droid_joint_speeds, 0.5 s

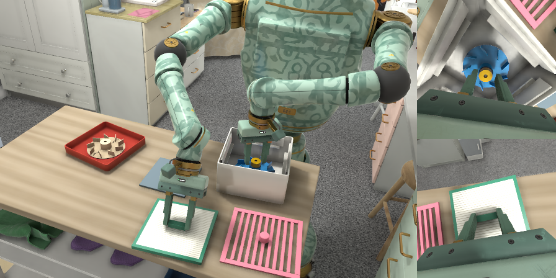R joints 85 22 -102 61 -130 54 35, 685 -156 29, 51 3 -86, 8 -100 1, 43. L joints 93 4 -102 89 -123 93 90, 418 -27 68, 0 0 -100, 51 -86 1, 39. Torso joints 312. Base. Camera 1261 97 693, -79 -25 -56, -32 95 3

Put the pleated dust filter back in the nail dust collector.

[0.00, 0.00, 0.00, 0.00, 0.00, 0.01, 0.00, 0.65, 0.25, 0.07, 0.02, 0.09, 0.14, 0.01, -0.61, 0.65, 0.000, 0.000, 0.000, 0.000]
